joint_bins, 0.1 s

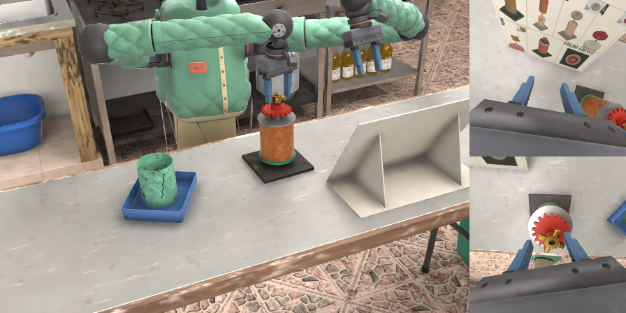R joints 113 17 -91 98 -67 92 55, 678 128 233, 0 0 -100, 44 -90 0, 61. L joints 103 67 -72 117 -95 103 61, 691 403 285, 39 10 -91, 25 -97 0, 52. Torso joints 455. Camera 2121 -261 919, -85 15 -51, 20 98 -5

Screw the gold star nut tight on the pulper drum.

128 129 129 132 129 128 126 142 128 128 128 128 128 128 128 121 128
